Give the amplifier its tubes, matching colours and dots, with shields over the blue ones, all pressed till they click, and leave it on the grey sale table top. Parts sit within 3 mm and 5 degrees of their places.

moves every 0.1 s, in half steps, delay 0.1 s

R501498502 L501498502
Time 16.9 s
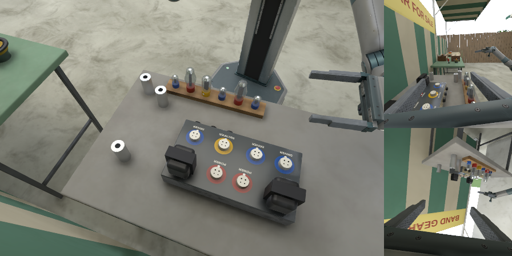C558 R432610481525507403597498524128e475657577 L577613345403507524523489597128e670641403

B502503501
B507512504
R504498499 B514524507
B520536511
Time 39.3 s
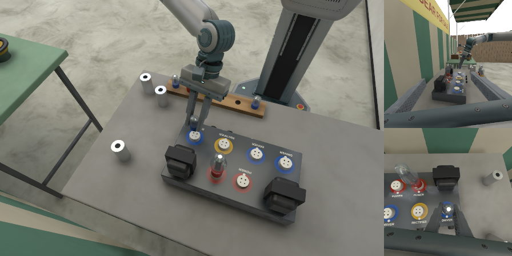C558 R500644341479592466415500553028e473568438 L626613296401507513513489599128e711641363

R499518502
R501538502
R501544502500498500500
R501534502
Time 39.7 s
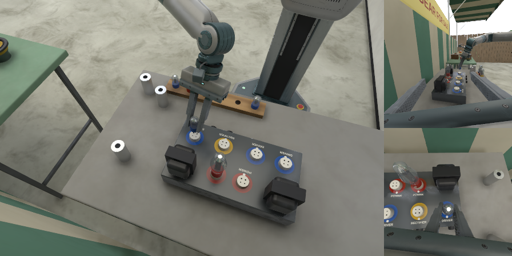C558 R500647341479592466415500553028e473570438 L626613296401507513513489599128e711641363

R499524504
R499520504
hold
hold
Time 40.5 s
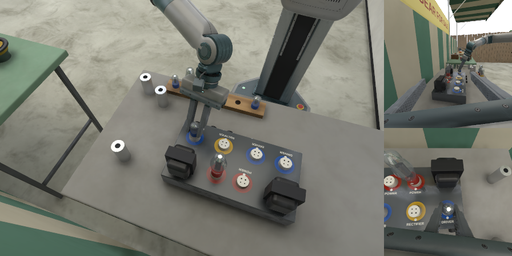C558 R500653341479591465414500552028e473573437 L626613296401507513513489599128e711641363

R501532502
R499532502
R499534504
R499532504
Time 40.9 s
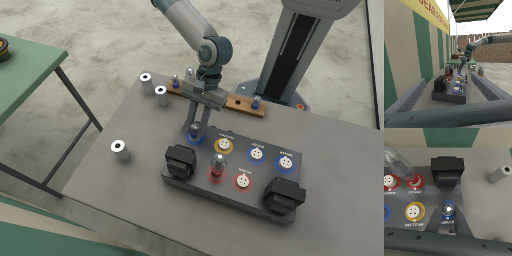C558 R500655341479591465415500552028e473575437 L626613296401507513513489599128e711641363

R499526504
R499520504
R499512504
R499506504
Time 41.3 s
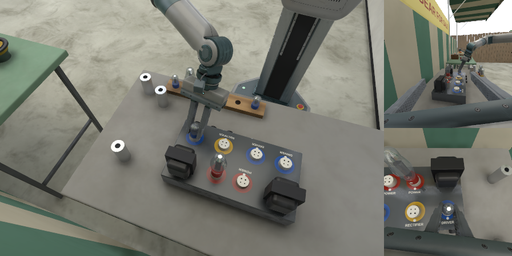C558 R500655341479591464415500552028e473575437 L626613296401507513513489599128e711641363

R499504504
hold
hold
R499500502
R499496502
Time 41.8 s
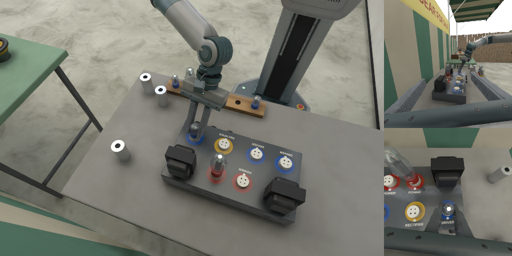C558 R500655341479591465415500552028e473575437 L626613296401507513513489599128e711641363

hold
hold
R499498502
R499502502
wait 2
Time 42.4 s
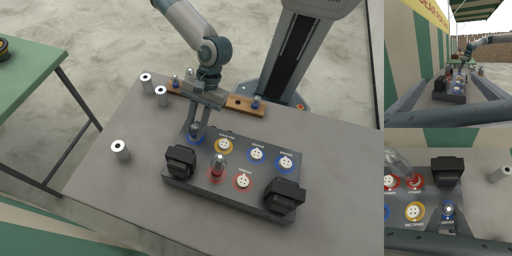C558 R500655341479591465415500552028e473575437 L626613296401507513513489599128e711641363

hold
R499502502502500499515
hold
hold
hold
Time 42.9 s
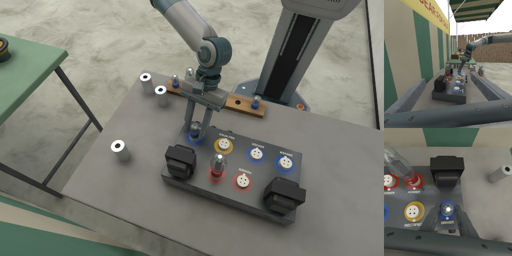C558 R500655341479592466415500552043e473575437 L625613296401507513513489599128e711641363

R501486504
R501464504
R501436504500502500500
R500412506e499452504
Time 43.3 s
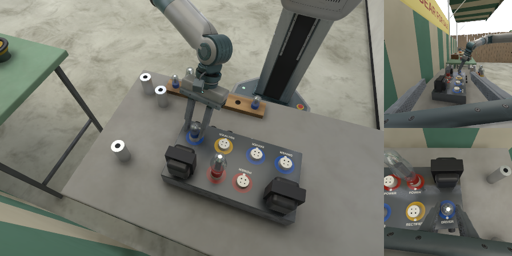C558 R500652341479592466415500552043e473574437 L625613296401507513513489599128e711641363

R502408524500510500516e495446514
R503424557500522500500e488456526
R507454585500532500500e484474533
R507478602498538501500e481484538
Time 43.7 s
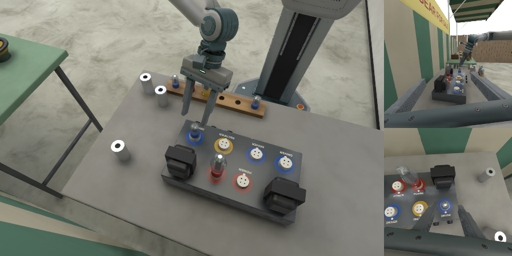C558 R501637347476592467419500559059e472565440 L626613296401507513513489599128e711641363

R507498610500542500500
R508504612500544500500
R508506612500544500500
R508506612501544502500
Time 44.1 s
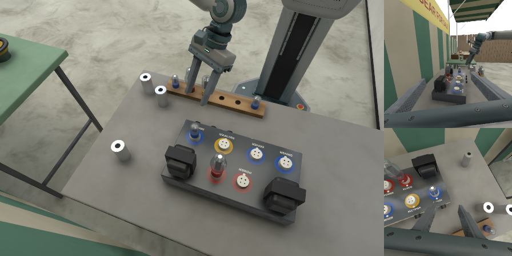C558 R502636366469591473436501577059e469563447 L625613296401507513513489599128e711641363

R508506614502544501500
R508506614502544499500e492502523
R510506613500544500500e492502523
R510506613500544500500e492504523
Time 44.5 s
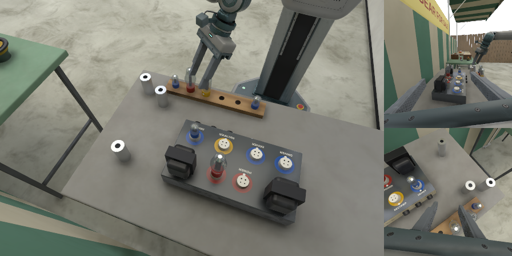C558 R503637385462591482459501591059e466563452 L625613296401507514513489599128e711641363

R510506605502540499500e491506521
R508506589502534499500
R505504563502524499500
R503502534
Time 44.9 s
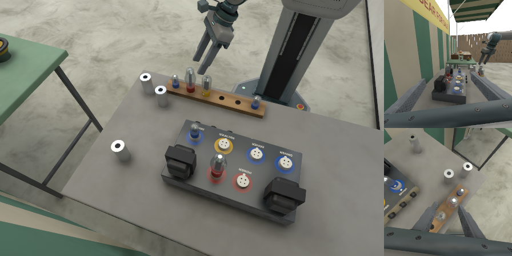C558 R505638402459591491481501598059e464564457 L625613296401507513513489599128e711641363

R502500514
hold
hold
hold
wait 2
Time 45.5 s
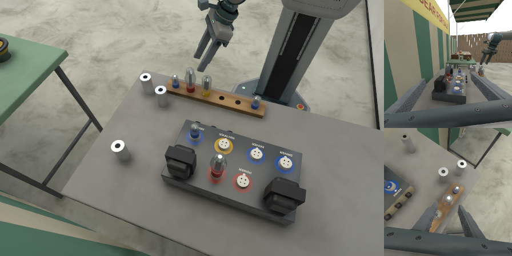C558 R505639405459591493485500599059e464564458 L625613296401507513513489599128e711641363

R502500501
hold
hold
R501498502
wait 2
R490520501
R479544499501500502500
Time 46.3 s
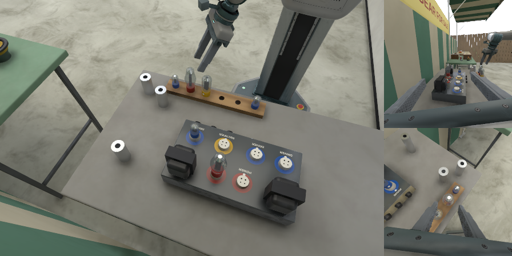C558 R505639405459591493485500599059e464564457 L625613296401507513513489599128e711641363

R466570499
R462580496
R464578497
R468566498e494532516
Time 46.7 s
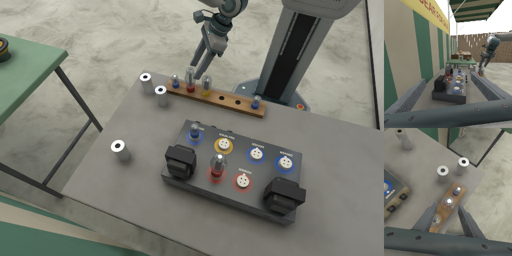C558 R501649404458591494485499599059e463571459 L625613296401507513513489599128e711641363

R477550498
R483536498
R490522501
hold
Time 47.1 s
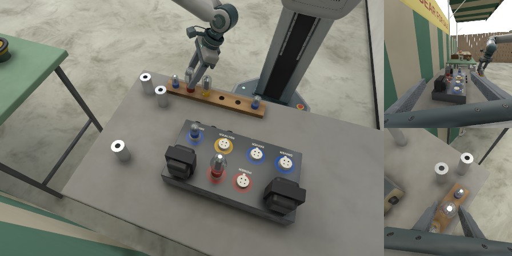C558 R496660403458591494485500599059e462576462 L625613296401507513513489599128e711641363

hold
hold
R501498502500500500460
R501498502500500500460
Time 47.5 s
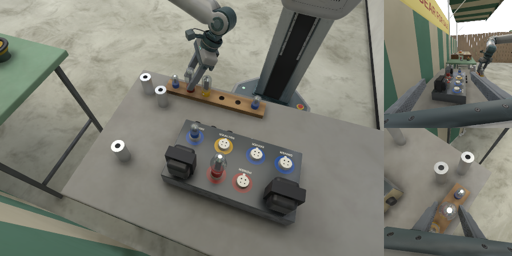C558 R495661403458591494485500599059e462577462 L625613296401507513513489599128e711641363

R501498502500500500460
R501498502500500500490
R501496502500500500490
R501480502500500500490
R501458502
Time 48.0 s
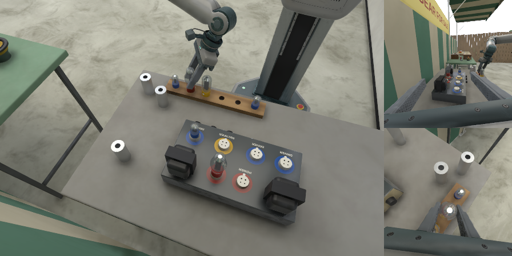C558 R495661403458591494485499599045e462577462 L625613296401507513513489599128e711641363

R501430502
R501410502
R501410502
R501424502
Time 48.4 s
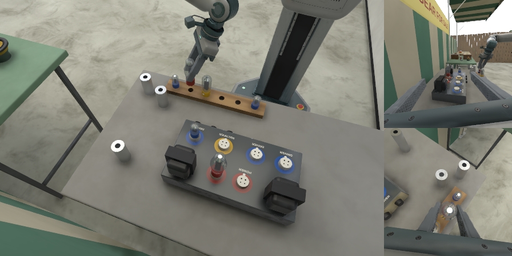C558 R495648403459591494484500599045e462572464 L625613296401507513513489599128e711641363

R501454502
R501478502
hold
hold
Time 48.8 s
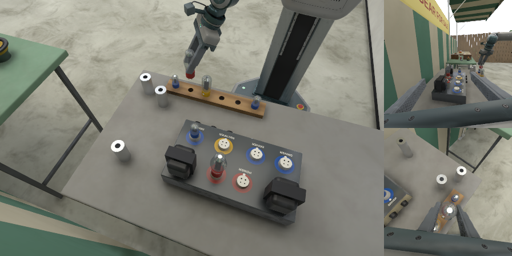C558 R495641403458591494485499599045e462567465 L625613296401507513513489599128e711641363

hold
R509494479498492501500e505492482
R516488454498484501500e509488466
R528482422500472500500e521482440
R537478401500464500500e525482431
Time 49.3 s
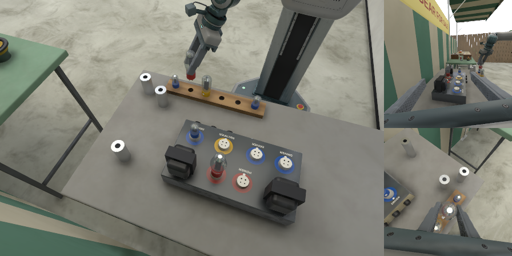C558 R496640400459591492480500598045e463565462 L625613296401507513513489599128e711641363

R544476387499458498500e531480425
R547472382498456499500e531484429
R547472382498456499500e533486431
R547472382498456501500
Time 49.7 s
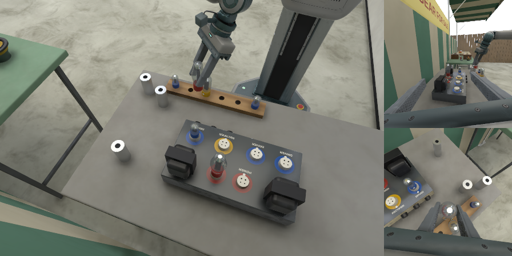C558 R504636381462591483458499591045e468562449 L625613296401507513513489599128e711641363

R545472382498456501500
R547474382498456501500
R545474384498456499500
R545474384498456499500
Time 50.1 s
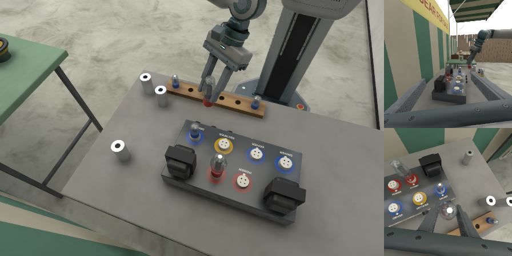C558 R512632359468591474435499576045e474559437 L625613296401507513513489599128e711641363

R545472384498456499500
R547472384498456501500
R547474384498456501500
R548474385498456501500
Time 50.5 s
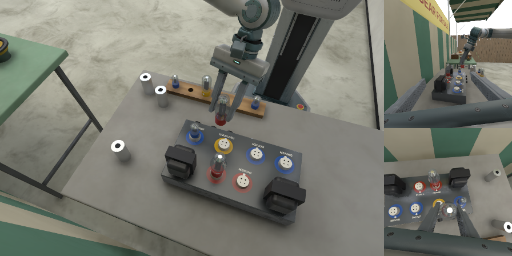C558 R520627338477591466417500556045e482559427 L625613296401507513513489599128e711641363

R546472386498456499500
R546474386498456499500
R546480386498458499500
R543494393498460501500
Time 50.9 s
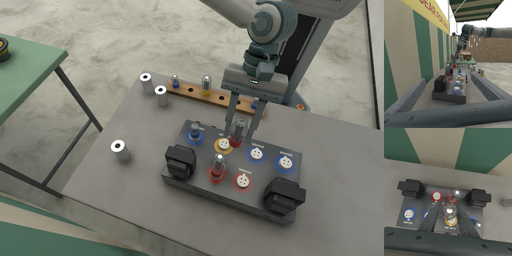C558 R529623317487591461405500532045e492559415 L626613296401507513513489599128e711641363

R532528421496470501500
R520560451496480501500
R507574481
R501566496
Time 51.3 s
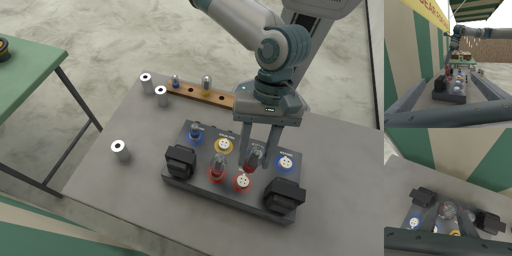C558 R535627301495591459401500512045e502564406 L626614296401507513513489599128e711641363

R499540502
R499518504
hold
hold
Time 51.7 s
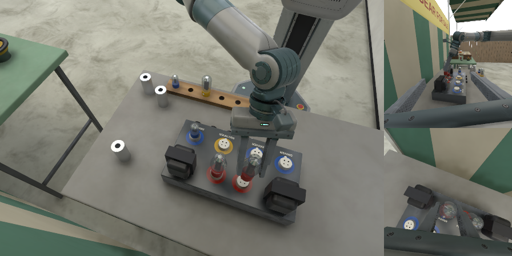C558 R536636300495591458401500511045e502569406 L625613296401507513513489599128e711641363

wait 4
R499496504
hold
hold
R499496502
hold
hold
R499518502500498500500
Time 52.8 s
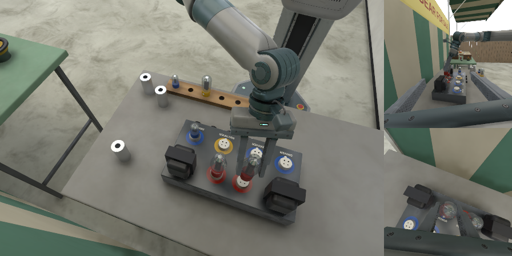C558 R535636300495591458401500511045e502569406 L626613296401507513513489599128e711641363

R499536502
R499544504
R499534504500498500500
R499524504
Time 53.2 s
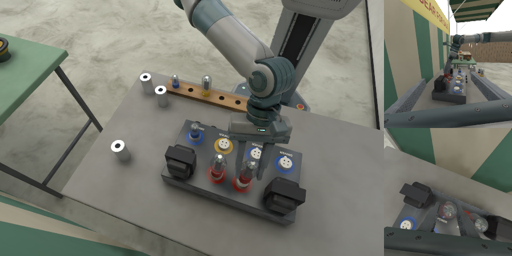C558 R535642300496591459401500510045e502572406 L625613296401507513513489599128e711641363

R499516502
R499508502
hold
hold
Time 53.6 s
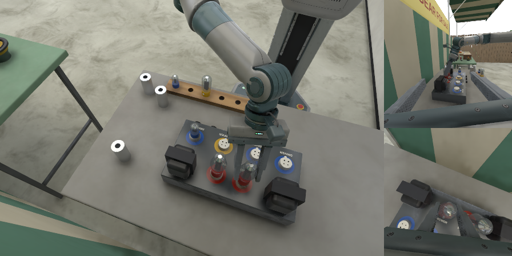C558 R535645300496591459400500509045e502574406 L626613296401507513513489599128e711641363

hold
R499510504
R499522504
R499532502
R501530502
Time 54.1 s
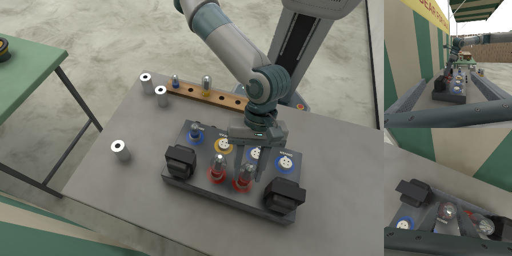C558 R535647301496591459400500509045e502575406 L626613296401507513513489599128e711641363

R499532504
hold
R499526504
R499518504
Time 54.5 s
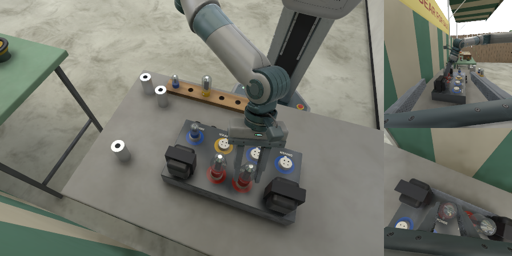C558 R535647300496590457400500510045e502576405 L626613296401507513513489599128e711641363

R499510504
R499502504
hold
hold
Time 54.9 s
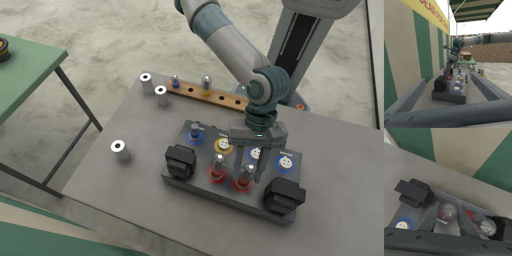C558 R535647300496591458400500510045e502576405 L626614296401507513513489599128e711641363

hold
R499498504
R499494504
hold
hold
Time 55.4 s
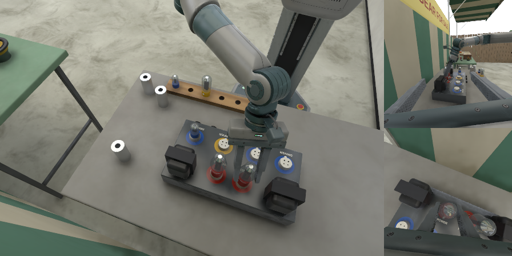C558 R535647300496591458400500510045e502575405 L626613296401507513513489599128e711641363

R499496504499500498500
R499498504
R499500504
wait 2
R499500504499500498514
hold
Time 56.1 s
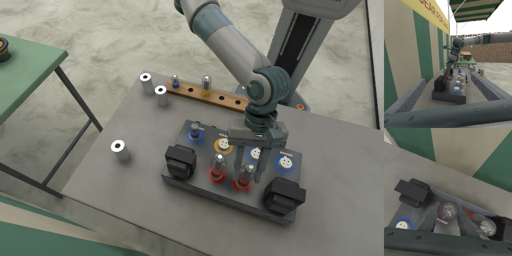C558 R535647300496591458400500510045e502575405 L626613296401507513513489599128e711641363

hold
hold
R501486502
R501464502
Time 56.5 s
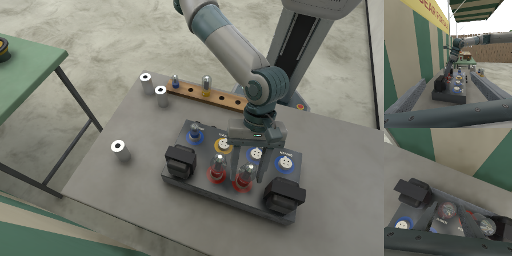C558 R535647301496591458400500510059e501576406 L625613296401507514513489599128e711641363

R499432502
R499406502
R499390502
R501386504
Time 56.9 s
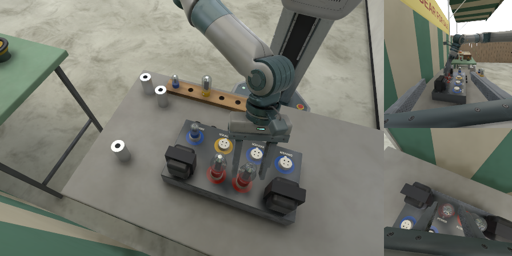C558 R535638300496591458400500510059e501570406 L625613296401507513513489599128e711641363

R505398519500496500500
R511420547500486500500e476454525
R517462578500478500484e452470544
R521504600502472499500e437498557
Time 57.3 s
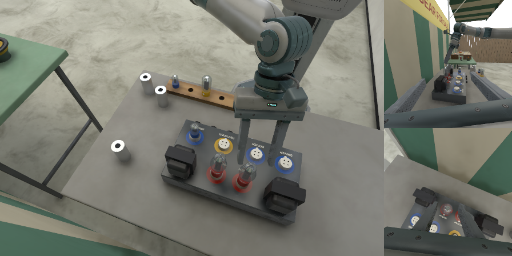C558 R536620303497591458400500507059e500560408 L626613296401507513513489599128e711641363

R525536613502468499500
R526552617502466499500
R528554619502464499500
R528554619502464499500
